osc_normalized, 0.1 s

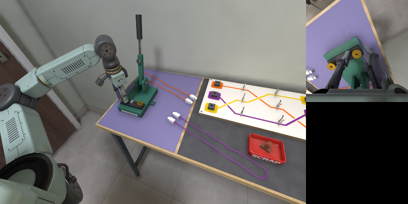R 662 -19 870, 0 0 -100, 69 72 0, 36. Camera 203 -301 1328, 67 21 -71, 18 -98 -11

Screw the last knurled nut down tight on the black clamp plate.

[-0.013, 0.008, 0.077, -0.052, -0.041, -0.007, 0.40]
